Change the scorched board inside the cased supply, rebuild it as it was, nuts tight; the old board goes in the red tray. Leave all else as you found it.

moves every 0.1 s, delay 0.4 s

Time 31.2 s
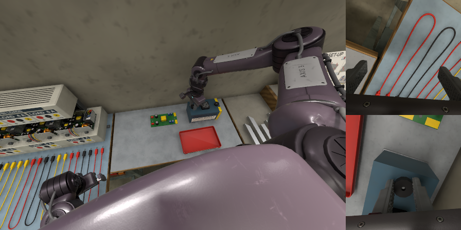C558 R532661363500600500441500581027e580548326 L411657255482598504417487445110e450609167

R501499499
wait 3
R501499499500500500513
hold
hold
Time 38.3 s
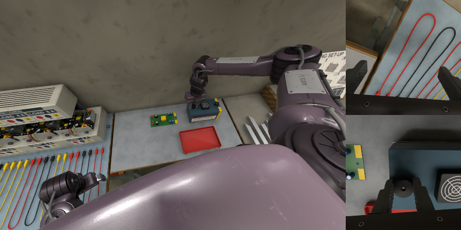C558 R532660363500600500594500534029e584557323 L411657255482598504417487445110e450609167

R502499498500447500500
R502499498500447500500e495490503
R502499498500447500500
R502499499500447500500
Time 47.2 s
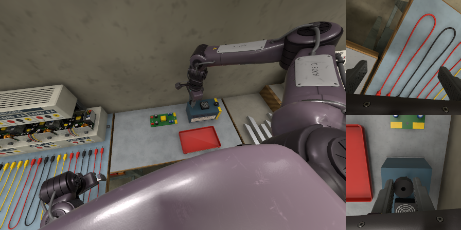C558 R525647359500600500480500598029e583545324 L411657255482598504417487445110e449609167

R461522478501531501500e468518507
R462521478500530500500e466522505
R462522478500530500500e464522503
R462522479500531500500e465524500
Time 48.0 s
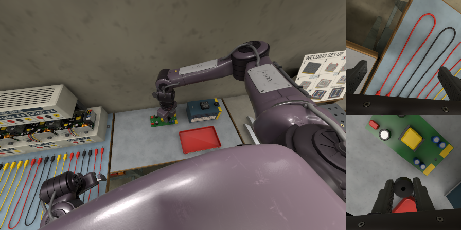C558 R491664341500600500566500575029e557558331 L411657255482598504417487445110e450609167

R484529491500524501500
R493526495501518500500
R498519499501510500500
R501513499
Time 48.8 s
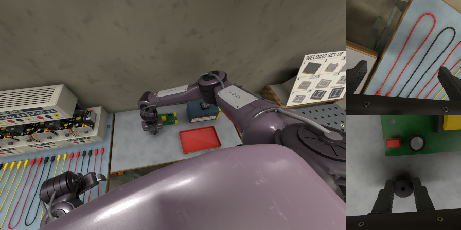C558 R472686331500600500599500517029e536579325 L411657255482598504417487445110e450609167

R501500499500500500518
hold
hold
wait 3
R501496500
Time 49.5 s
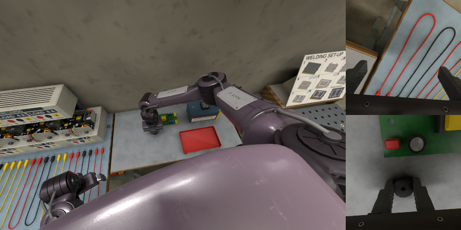C558 R472687332500600500599500517029e535580324 L411657255482598504417487445110e450609167

R501488500
R503477500500507500500
R507464502500524501500
R516459505500538500500
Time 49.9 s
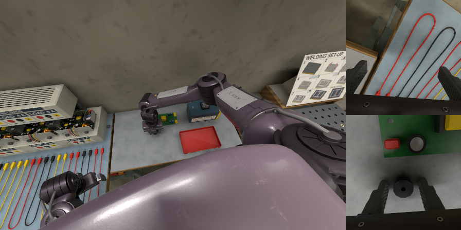C558 R472687331500600500599500517047e535580324 L411657255482598504417487445110e450609167

R529463510500543500500
R539472514500545500500e538483507
R545479517499545500500e540480505
R546483517499545500500e539480502
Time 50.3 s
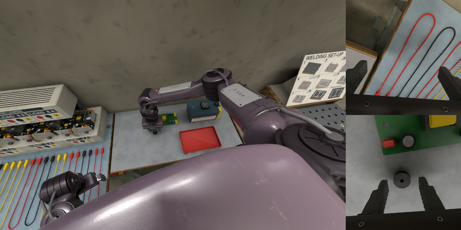C558 R473677332500600500600500501047e540576327 L411657255482598504417487445110e450609167

R546484516500545500500e540486497
R546484516500545500500e538485495
R547484516499545500500e538486492
R546484517500545500500e536490489
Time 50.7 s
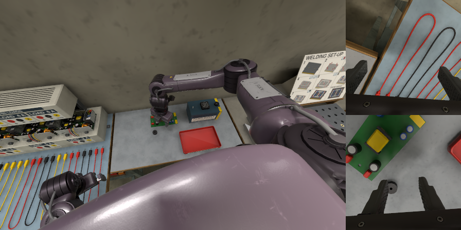C558 R488664338500600500579501439047e557570329 L411657255482598504417487445110e450609167

R546484517500545500500e534491487
R545484516500545500500
R545484516500545500500
R545484516499545499500
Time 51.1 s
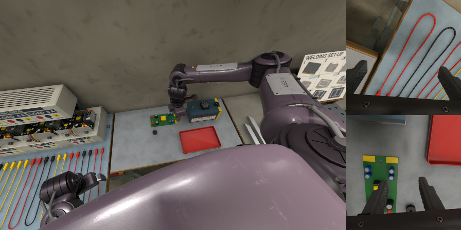C558 R508657345499600500522500403047e575563327 L411657255482598504417487445110e450609167

R545484517499545499500
R545484517500544500500
R545484516500544500500
R545484516500545500500
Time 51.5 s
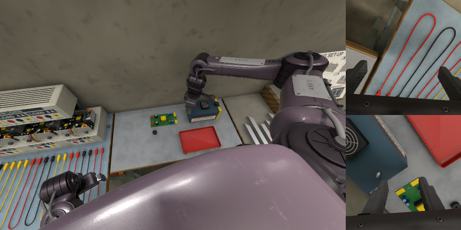C558 R528651353499600501455500411047e590560320 L411657255482598504417487445110e449609167

R545485516500545500500
R542492515500542499500
R532507511500537499500e504498496
R521517507500530500500
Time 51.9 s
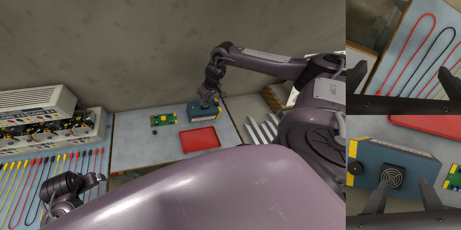C558 R548644361500600500409500459047e600557312 L411657255482598504417487445110e449609167

R509517504501521500500
R502513500500512499500
R500506498500505499500
hold
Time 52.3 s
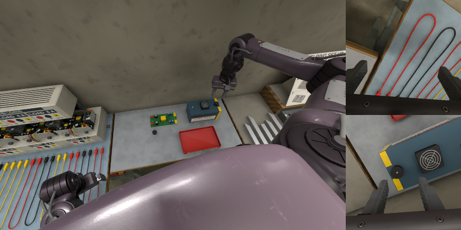C558 R566642367500600499402500521047e604555308 L410657255482598504417487445110e449609168

hold
hold
R499510498
R499520498
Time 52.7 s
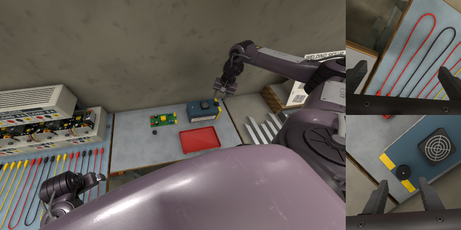C558 R569648369500600499409500542047e604557308 L410657255482598503417487445110e449609167

R499524498
R499522499
R499518499
R499512499
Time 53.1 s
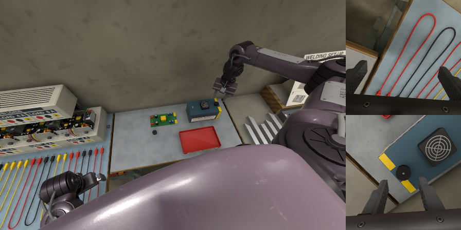C558 R569649369500600500409500542047e604557309 L410657255482598504417487445110e449609168

R499505499
hold
R500499498
hold
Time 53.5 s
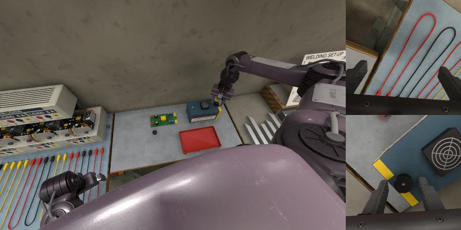C558 R569659368500600499409501542047e602560310 L410657255482598504417487445110e449609167

R500499499501500500472
hold
hold
hold
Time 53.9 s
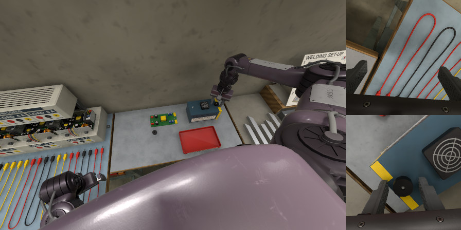C558 R569661368500600500409500542047e602561310 L410657255482598504417487445110e449609167

hold
hold
R499498498500496500500
R499498498500477500500
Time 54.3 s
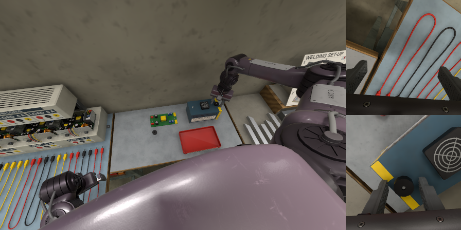C558 R569661369500600500409500542042e602561310 L410657255482598504417487445110e449609167

R499498499500457500500
R499499499500448500500e497495504
R499499499500446500500
R499499499500446500500
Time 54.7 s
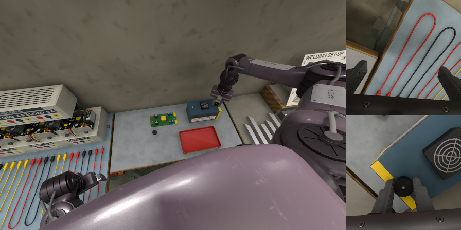C558 R569661368500600500408500540028e602561310 L410657255482598504417487445110e449609167

R500499499500446499500
R500499499500446499500
R499499499500446500500
R499499499500446500500e498495502
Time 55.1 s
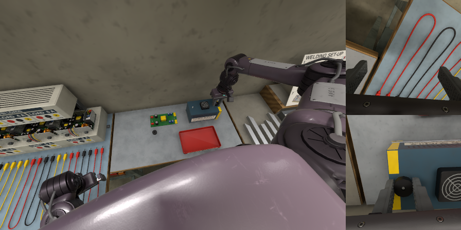C558 R569661369500600500405500470027e601559311 L410657255482598504417487445110e449609168

R499499499501446500500
R499499499501446500500
R499499499501446500500
R499499499501446500500
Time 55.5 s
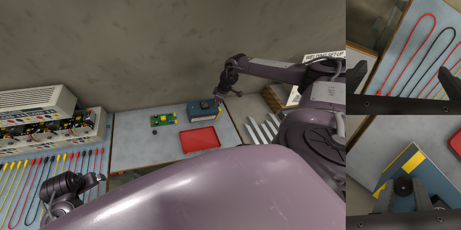C558 R569661368500600500457500410027e601558311 L410657255482598504417487445110e449609168

R499499499501446500500e497493504
R499499499501446500500
R499499499501446500500
R499499499500446500500
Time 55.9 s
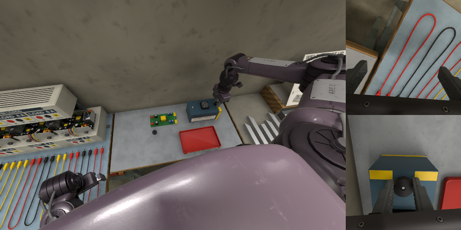C558 R569661368500600500536500407027e601557312 L410657255482598504417487445110e449609168

R499499499500446500500
R499499499500446500500
R499499499500446500500
R499499499500446500500
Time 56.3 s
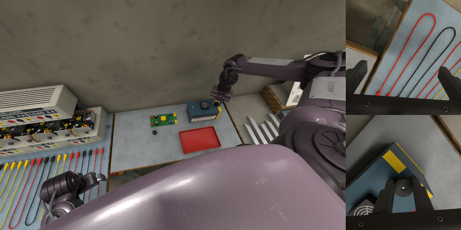C558 R569661368500600500593500463027e600555313 L410657255482598504417487445110e449609168

R499499499500446500500e497493502
R499499499500446500500
R499499499500445500500
R499499499500446500500
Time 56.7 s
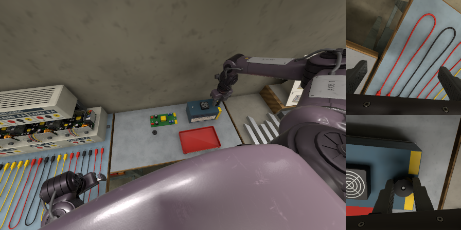C558 R569661369500600500591500542027e600554313 L410657255482598504417487445110e449609168

R500499499500450500500
R500499499500469500500
R500499499500489500500
hold
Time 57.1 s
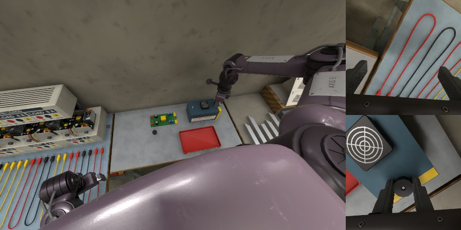C558 R569661369500600500530500595027e599551314 L410657255482598504417487445110e449609168

hold
R499499499500500500513
hold
hold
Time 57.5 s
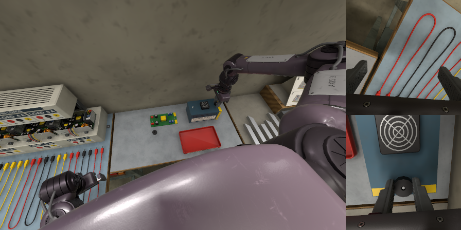C558 R569661369500600500483500599027e599550314 L410657255482598504417487445110e449609168

hold
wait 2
R500499498500504500500
R500499498500522500500
R500499498500542500500
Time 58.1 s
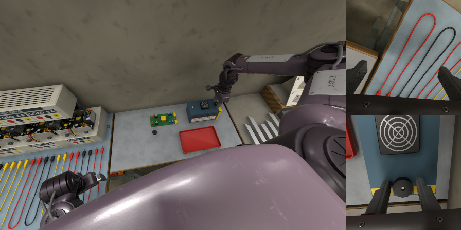C558 R568661369500600500483500598040e598550314 L410657255482598504417487445110e449609167

R500499498500552500500
R500499499500553500500
R500499499500553500500
R500499499501553500500
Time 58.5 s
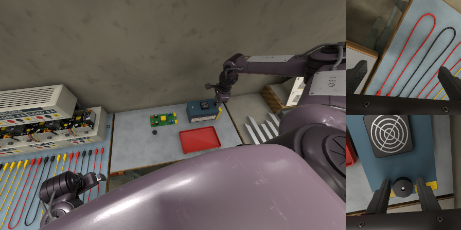C558 R569661368500600500506500600040e599550314 L411657255482598504417487445110e449609167

R499499499501553500500
R499499498500553500500
R500499498500553500500
R500499499500553500500
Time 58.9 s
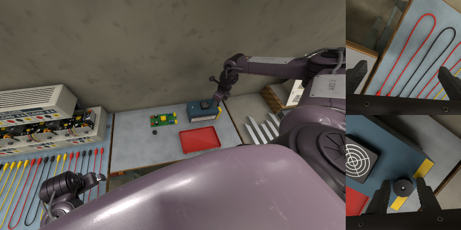C558 R569661368500600500576500565040e600553313 L411657255482598504417487445110e449609167

R499499499500554500500e498502502
R499499499500553500500
R499499499500553500500
R500499498500553500500
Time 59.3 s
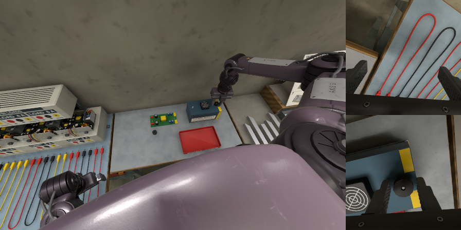C558 R569661368500600500600500491040e601555312 L411657255482598504417487445110e449609167

R500499498500553500500
R500499498500554500500
R500499499500553500500e499501501
R499499499500553500500
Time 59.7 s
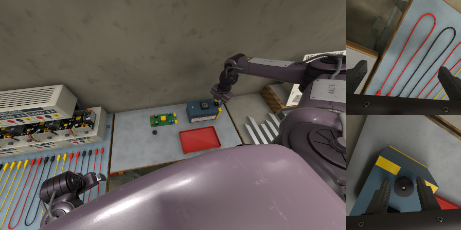C558 R569661368500600500562500422040e601557312 L411657255482598504417487445110e449609167

R499498499500553500500
R500499498500553500500
R500499499500553500500
R499499499500553500500
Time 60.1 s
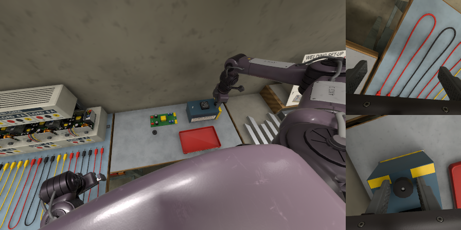C558 R569661369500600500486500401040e601558311 L411657255482598504417487445110e449609167

R499499499500553500500
R499499498500553500500e499500501
R499499498500553500500
R499499499500550500500
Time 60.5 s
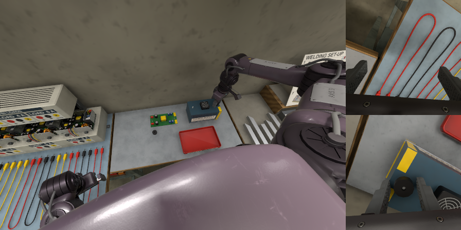C558 R569661368500600500419500441040e602560310 L410657255482598504417487445110e449609167

R500499499500531500500
hold
hold
R499499498500500500500
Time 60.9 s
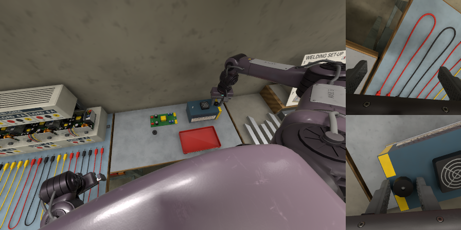C558 R569661368500600500401500517040e602561310 L410657255482598504417487445110e449609167

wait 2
R500499499
hold
R500499499500500500481
hold
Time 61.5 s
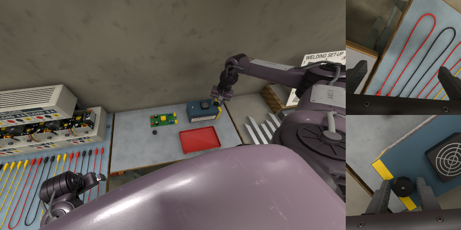C558 R569661368500600500406500534040e602561310 L411657255482598504417487445110e449609167

hold
hold
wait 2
R499498498501488500500
R499498498501466500490
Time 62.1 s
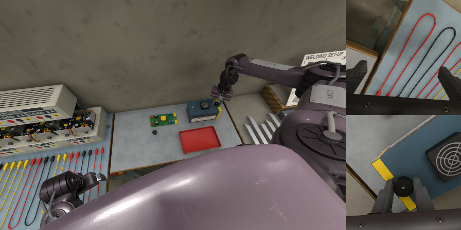C558 R569661368500600500406500534029e602561310 L410657255482598504417487445110e449609167

R499498498500450500500
R499498498500446500500
R499498498500446500500
R500498498500446500500e498495503
R500498498500445500500
